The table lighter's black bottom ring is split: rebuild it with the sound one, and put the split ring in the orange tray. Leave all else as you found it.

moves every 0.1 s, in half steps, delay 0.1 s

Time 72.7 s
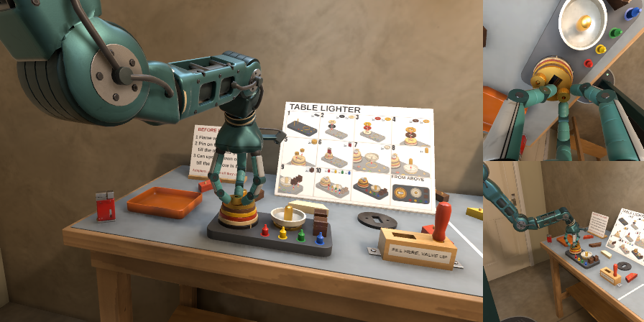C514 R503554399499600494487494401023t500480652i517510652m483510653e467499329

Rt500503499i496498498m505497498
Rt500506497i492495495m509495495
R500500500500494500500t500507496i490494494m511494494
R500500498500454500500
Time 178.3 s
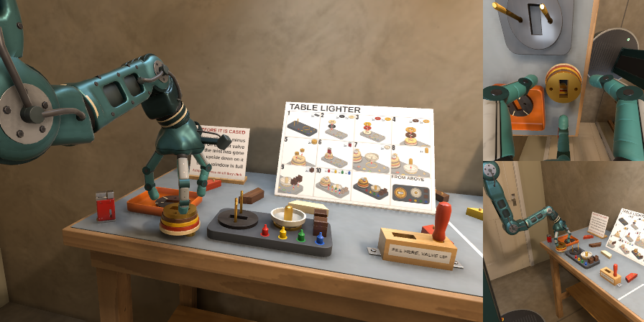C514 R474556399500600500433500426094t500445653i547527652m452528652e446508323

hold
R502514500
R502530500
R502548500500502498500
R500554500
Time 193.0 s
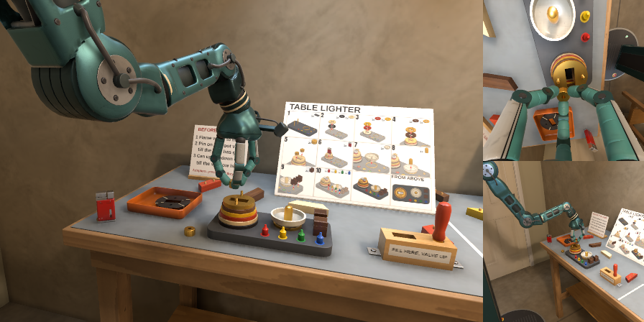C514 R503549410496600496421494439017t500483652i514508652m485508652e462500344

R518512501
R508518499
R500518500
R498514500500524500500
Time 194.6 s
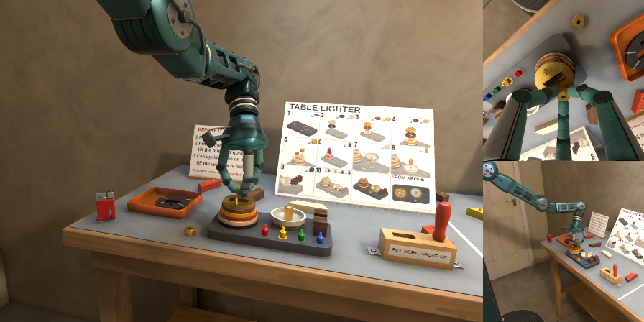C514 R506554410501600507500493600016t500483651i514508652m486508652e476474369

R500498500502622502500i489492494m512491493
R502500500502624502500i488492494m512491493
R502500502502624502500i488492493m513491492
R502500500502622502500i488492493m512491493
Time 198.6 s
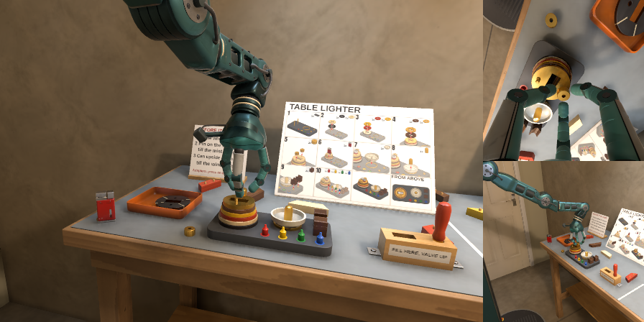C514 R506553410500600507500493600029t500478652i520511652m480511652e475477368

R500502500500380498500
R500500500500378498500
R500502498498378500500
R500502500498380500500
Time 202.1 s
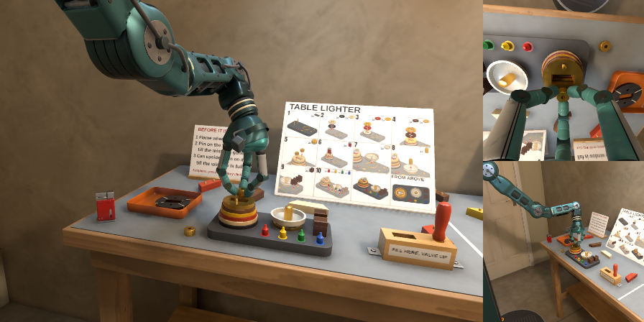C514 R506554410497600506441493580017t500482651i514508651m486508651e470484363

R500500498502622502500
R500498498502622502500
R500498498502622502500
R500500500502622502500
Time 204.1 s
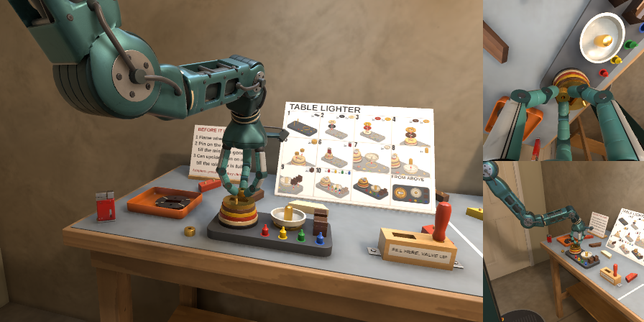C514 R506554410497600494480493402017t500482651i514508651m486508651e466499342

hold
R502498502500498498500t500505498i494496497m506497497
R502498502500496498500t500499500i499500500m501500500
R502498502500494498500i501500500m499500500
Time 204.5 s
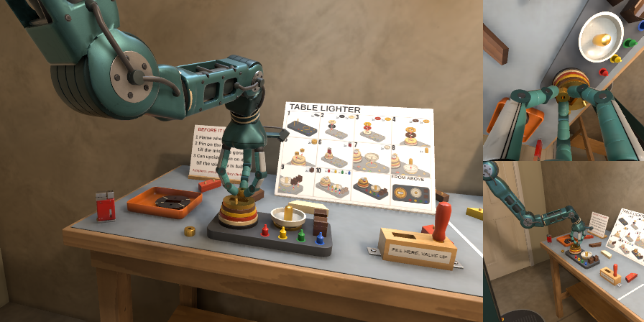C514 R506554410498600494480494402017t500482651i514508651m486508651e466499342

R502498502500484498500t500498500i501501500m499501500
R500498502500446500500
R500498500498406500500
R500498500500386500500i500500499
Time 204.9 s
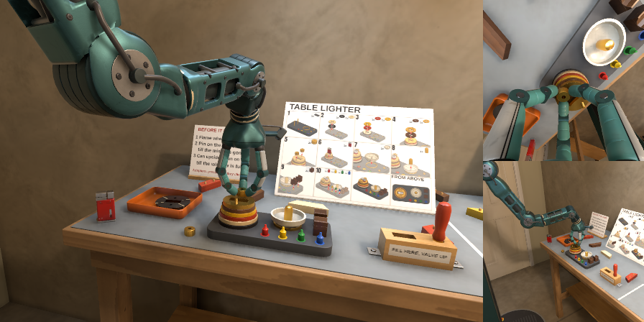C514 R506554410501600494506494400022t500480651i516509652m484509651e469498344

R500496500500380500500
R502496500500378500500
R500498500500378500500
R500500500500380500500
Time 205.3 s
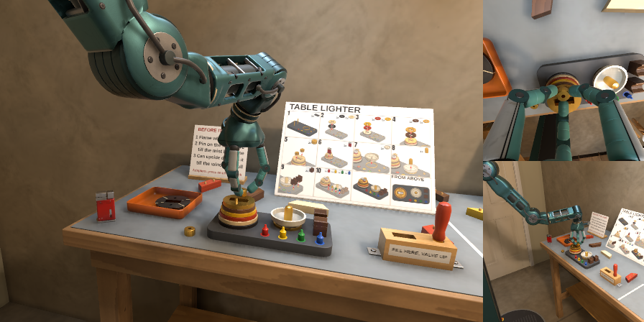C514 R506553410506600496578493438022t500480651i516509651m484509651e476490351

R500500500498378500500
R500498500498378500500
R500498500498380500500
R500500500498380500500
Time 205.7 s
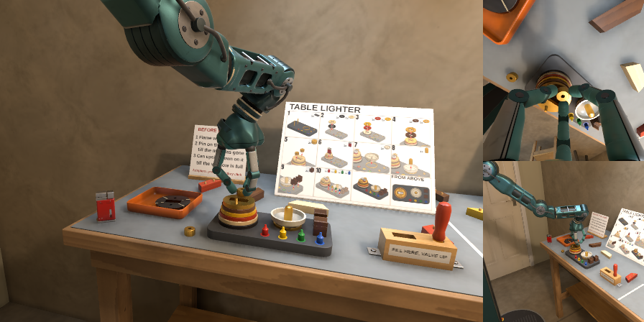C514 R506553410507600502598493519022t500480651i516509651m484509651e482479362

R498498500498380498500
R498498498498378498500
R498500498498378498500
R500500500498378498500i501501501m499501500
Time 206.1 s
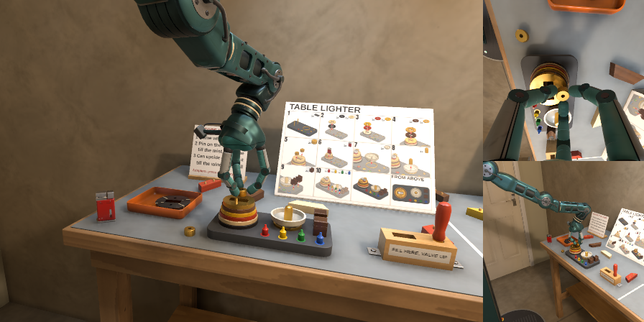C514 R506553410504600507551492586022t500480651i516509651m484509651e479472369

R500500500498380498500t500499500i502501501
R500500500498380498500i502501501m498501501
R500500500498378498500t500498501i502501501m498501501
R500502500498378498500i502501501m498501501
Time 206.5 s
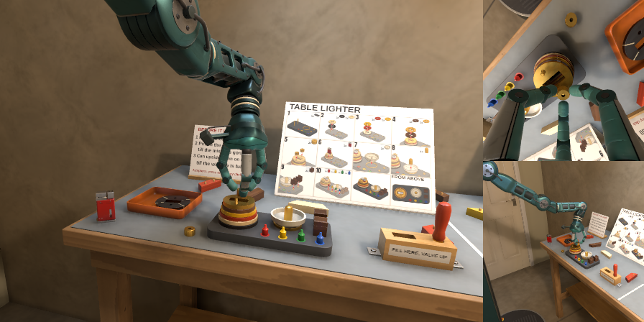C514 R506553410498600507469493595025t500479652i518510652m483510652e471482365

R500500500498380498500
R500502500498380498500
R500502500500378498500m499501500
R498504500500378500500
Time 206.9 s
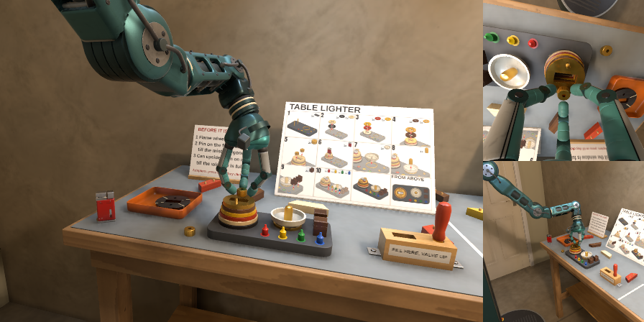C514 R506553410495600502408494539028t500477652i519511652m481511652e465493355

R500504500500380500500
R500504500500380500500
R500502500500388498500
R502500500502428498500
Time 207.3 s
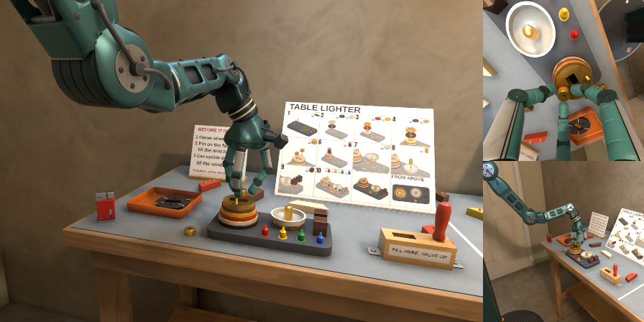C514 R506554410495600497410494457028t500477652i519511652m480511652e463499346

R502500500502470500500
hold
R500502500500500500500
R500500500t500503500i498499500m502499500
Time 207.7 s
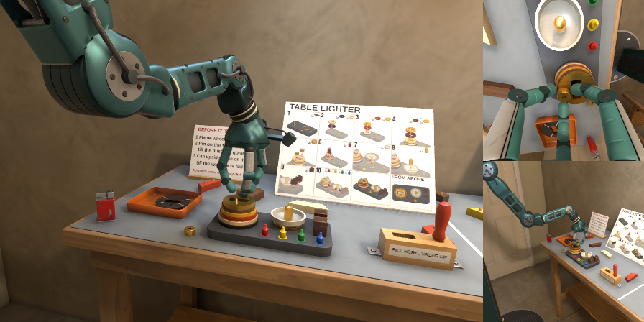C514 R506554410496600496422494438028t500477652i519511652m480511652e463499344

Rt500505500i496498500m504498500
Rt500505500
Rt500504500i496498500m504498500
Rt500503498i496498498m504498498
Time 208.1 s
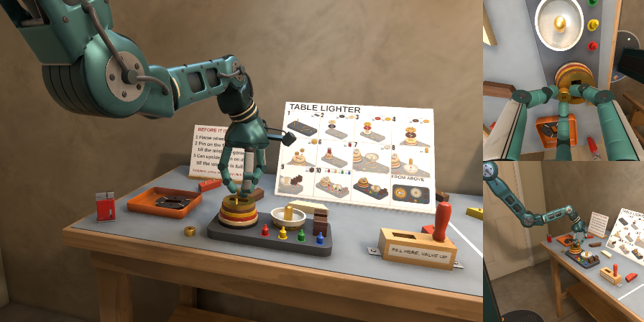C514 R506554410496600496422494438020t500483653i516509653m484509653e463499344

Rt500507496i491495495m509495495
Rt500511495i486492492m514492492
Rt500511495i486492492
R500498500500508500500
R498500500500548500500
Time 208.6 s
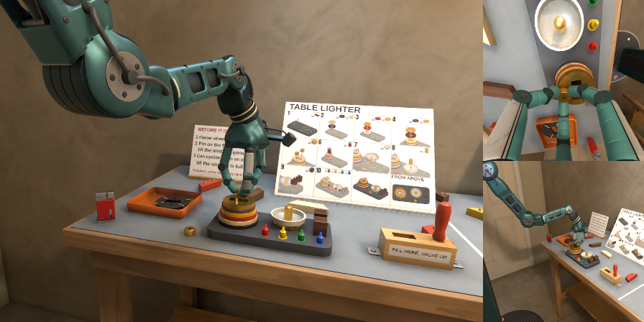C514 R506554410496600496421494439017t500484651i515508652m485509651e463499344

R498500498500592502500
R498500500500616500500
R498500500500622500500
R498500500500622500500
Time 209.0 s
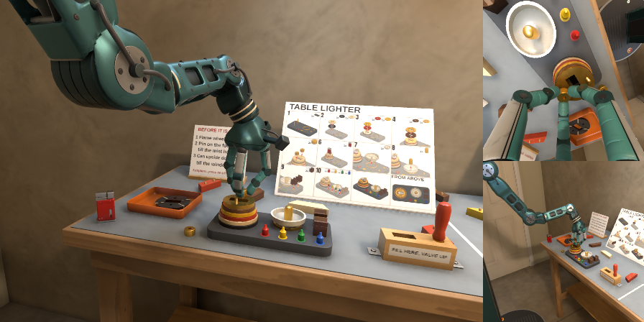C514 R506554410494600500400494496016t500484651i515508651m485509651e464495352

R498500500502622500500
R498500500502624500500
R498498502502624500500
R498498502502622502500
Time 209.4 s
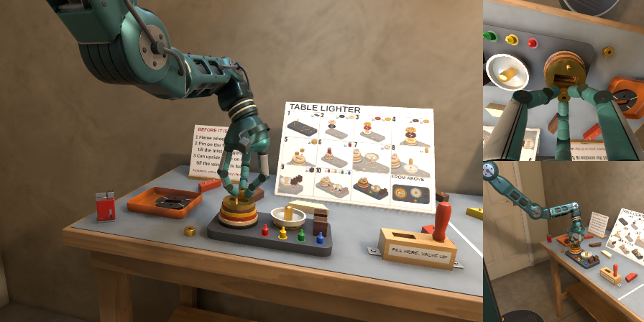C514 R506554410496600506425493565016t500484651i514508651m485509651e467489359

R498498502502622502500
R500498502502622502500
R500498502503622505500
R500498502503624505500
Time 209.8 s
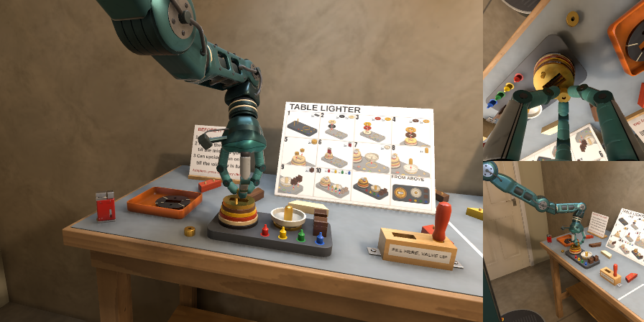C514 R506554410503600508510492599016t500484651i514508651m485509651e476476368

R500498502503624505500
R502498502503624505500
R502498502503622505500
R502498502503622505500
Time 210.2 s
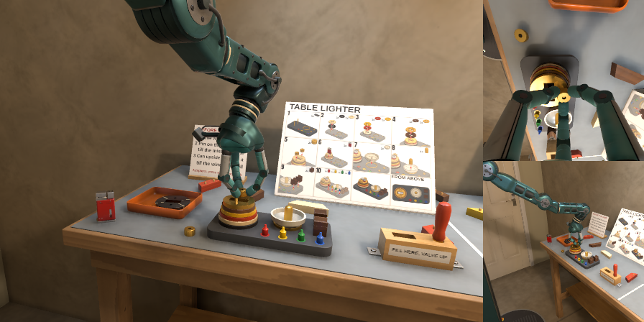C514 R506554410508600505582491556016t500484651i514508651m485509651e481477364

R502498502503622505500
R504498503503624505500
R504498503501624504500
R504498501502624502500
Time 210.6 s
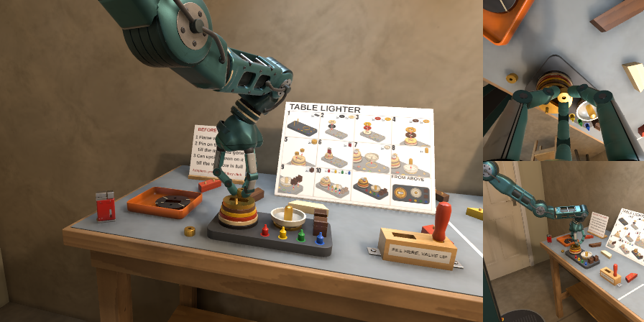C514 R506554410507600498597493475016t500484651i514508651m485509651e478487354

R502498500502624500500
R502498500502624500500
R502498498502624500500
R502498498502622498500
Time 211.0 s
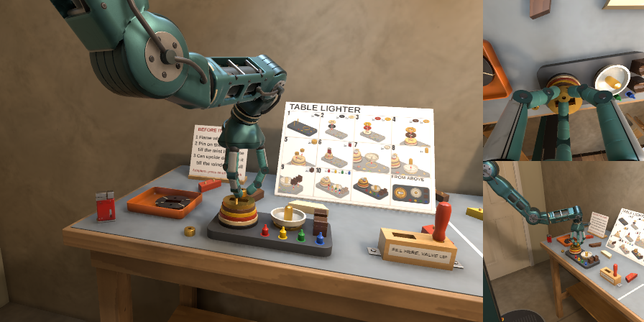C514 R506554411502600493543493410016t500484651i514508651m485509651e471496345

R502498498502614498500
R500498500502574498500
R500498500502532498500
hold
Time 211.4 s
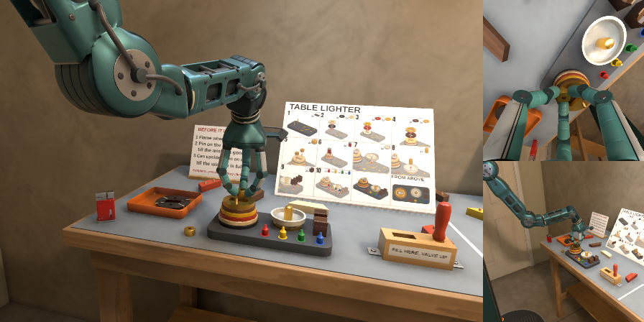C514 R506554411498600494481493402016t500484651i515508651m485509651e466499342

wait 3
R500496500
hold
hold
R500496500500498500500t500505498i493496497m507496497
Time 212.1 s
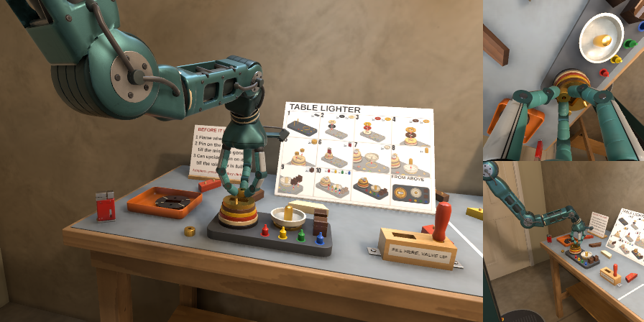C514 R506554411499600494479494402016t500484651i514508651m485509651e466499342

R500494500500496500500t500499500i499500500m501500500
R500496500500492500500i501500500m499500500
R500496500500484500500t500499500i501501500m499501500
R500498498500448500500t500498500i501501499m499501499
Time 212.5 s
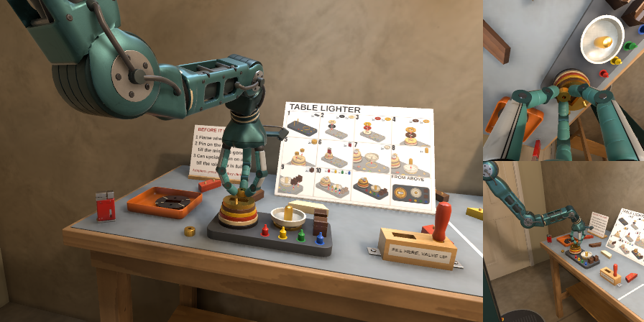C514 R506554411499600494486494401020t500483652i516509652m483510652e466499342

R498498498500408500500t500497500i502501499m498501499
R500498498500384500500
R500496502500380500500m499500500
R500498500500378500500t500498500i501501501m499500501
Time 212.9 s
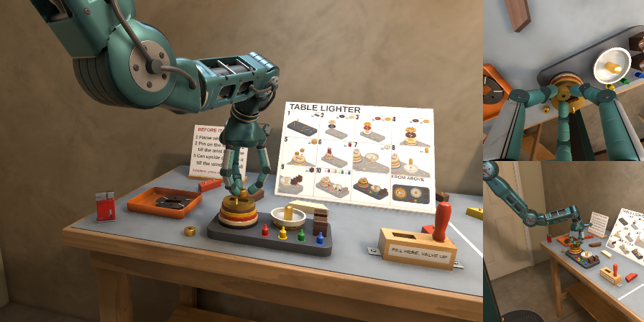C514 R506553410504600495555493417025t500480652i518510651m482511651e473495346

R500498500500378500500i501501501
R500498500500378500500m499501501
R500498500498380500500
R500500500498380500500t500499500i501500500
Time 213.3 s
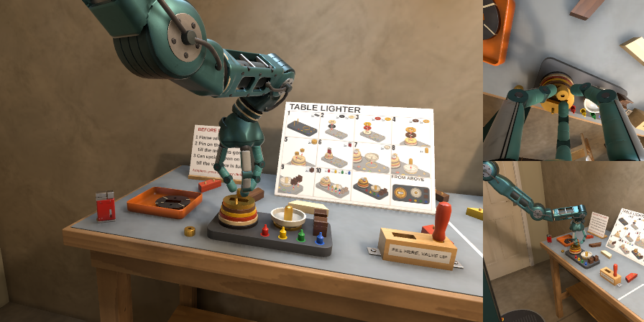C514 R506553410507600500599493487027t500478652i519511652m481511652e480485356

R500498500498380500500t500499501
R498498500500380500500
R498498500500380498500
R498500500498378498500
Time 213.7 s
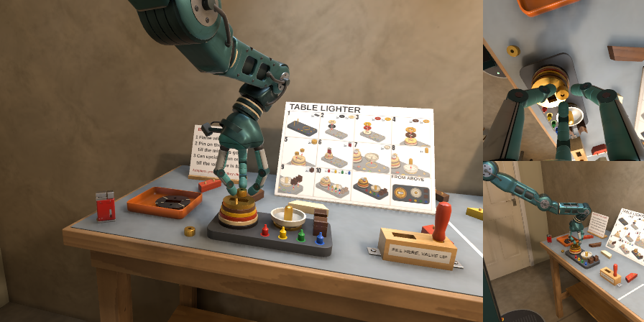C514 R506553410505600505576492565029t500477653i520511652m481511653e482474366

R498500500498378498500
R500498502498378498500
R500500500498380498500
R502500502498378498500
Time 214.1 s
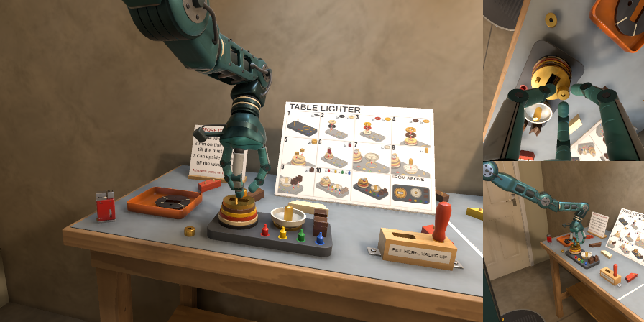C514 R506553410500600507500493600029t500477653i520511652m481511653e475476368

R500502500498380498500
R500500500500380498500
R500500500500380498500
R500502500498378498500
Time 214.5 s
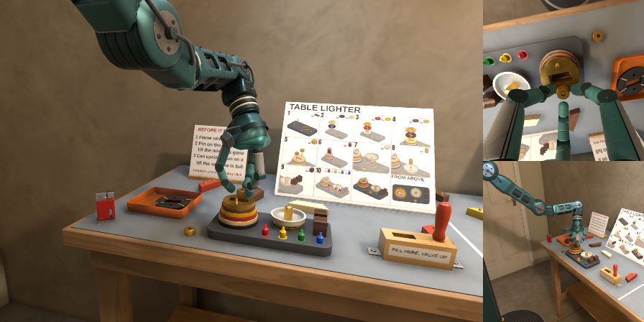C514 R506553411495600505425493566029t500477653i520511652m481511653e467488360

R500504500498378498500
R498504500500380500500
R500502500500380500500
R500502500500380500500
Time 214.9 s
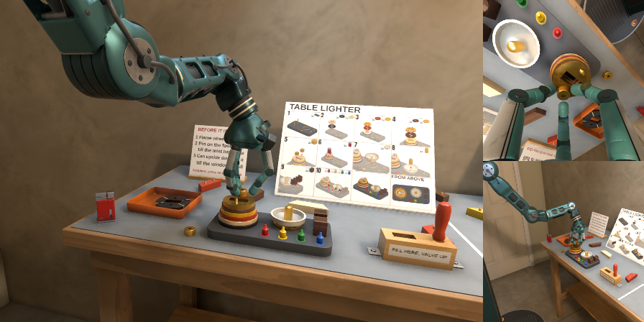C514 R506553411494600499401493487029t500477653i520511652m481511653e463496350

R500502500502388498500
R502502500502426498500
hold
hold
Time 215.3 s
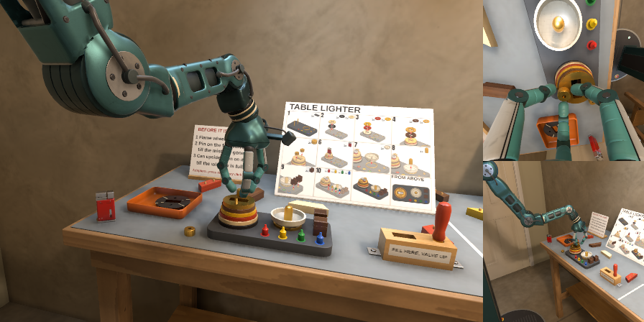C514 R506554410496600496422495438029t500477653i520511652m481511653e463499344

hold
hold
hold
R498502498
hold
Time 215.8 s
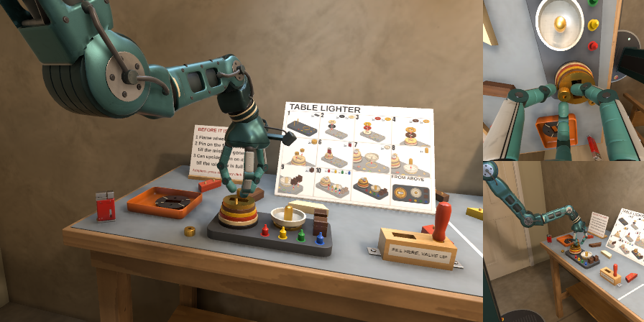C514 R506554410496600496421495438029t500477653i520511652m481511653e463499344

hold
R500500502
hold
Rt500504500i498499500m503499500
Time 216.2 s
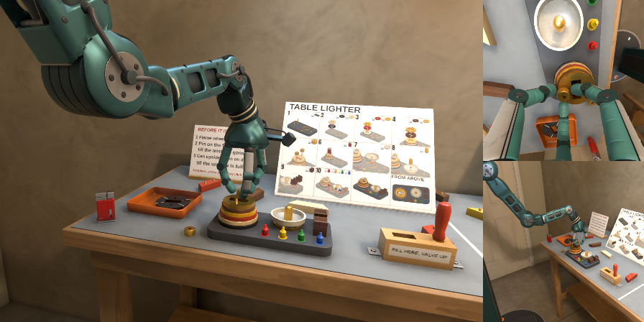C514 R506554410496600496421494438029t500477653i520511652m481511653e463499344

Rt500506500i496498500m504497500
Rt500506500m505497500
Ri496498500
Rt500504498i496498498m505497498
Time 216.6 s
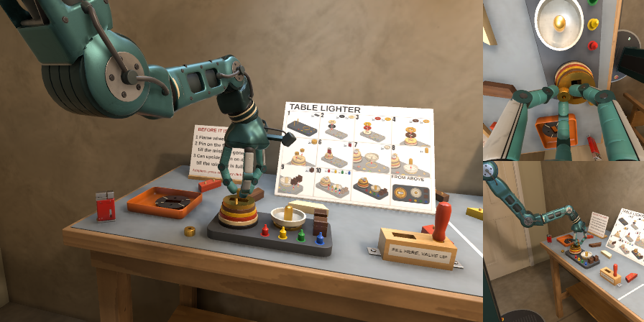C514 R506554410496600496421494438020t500483653i516509653m484509653e463499344

Rt500508496i491495496m509495495
R500500500500506500500i491495495m510494494
R500500498500546502500i493496496m508495495
R500500498500590502500i492495495m509495495
R500500500500616500500
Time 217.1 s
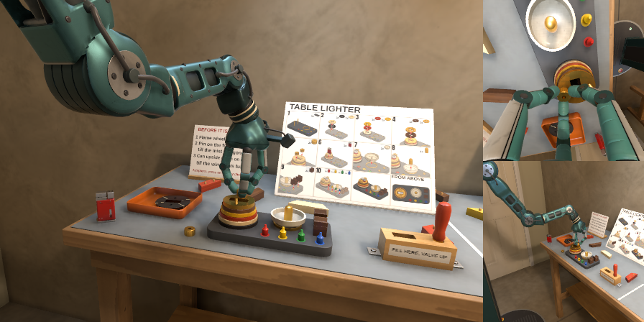C514 R506554410494600498407493465017t500484652i515509651m485509652e463498347

R498498500500622500500t500509496i490494495m511494494
R498498500500624500500t500510495i489493494m512493493
R498498500500624500500t500511494i487493493m514492492
R498498500500622500500
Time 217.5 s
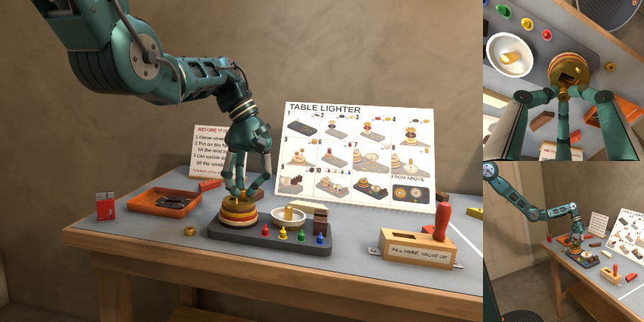C514 R506554410495600504413494548017t500484652i515509651m486508652e466491357

R498498502502622502500
R498498502502622502500t500510495
R498498502502622502500
R498496502502622502500
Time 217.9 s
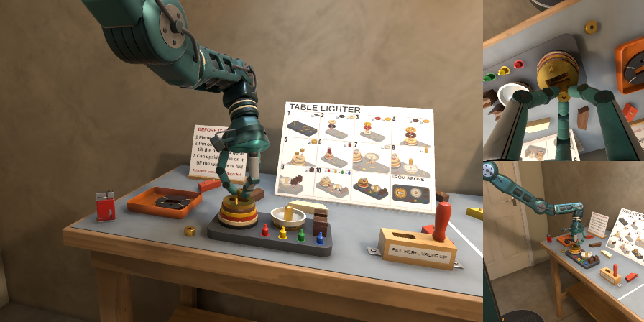C514 R506555410500600507469493595016t500484652i515509651m486508652e471483364

R500496502501622504500
R499496504503622505500
R499496504504624503500
R499496504504624503500
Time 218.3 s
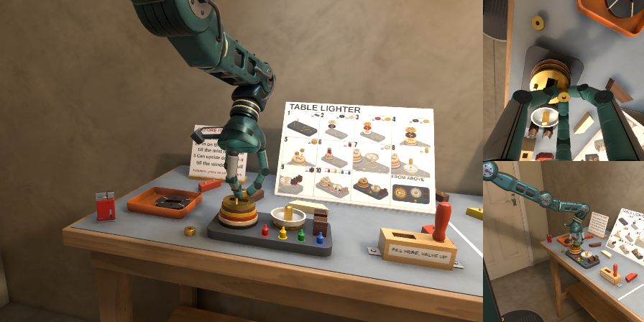C514 R506554410506600506560492579017t500484652i515509651m486508652e480473368

R501498504503622505500
R501498504503622505500
R501496504504622503500
R501496504502624502500
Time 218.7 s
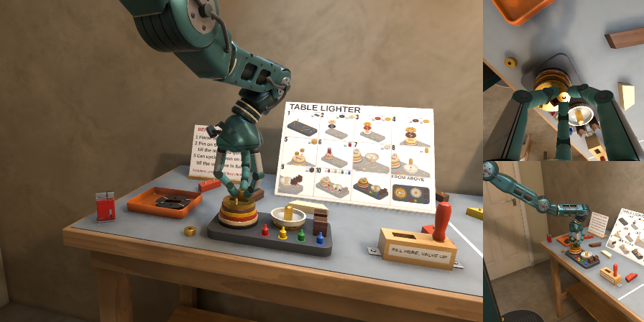C514 R506555410507600500600493507017t500484652i515509651m486508652e481482359

R504498503502622502500
R504498503502622500500
R502496502502622500500
R502496500502624500500
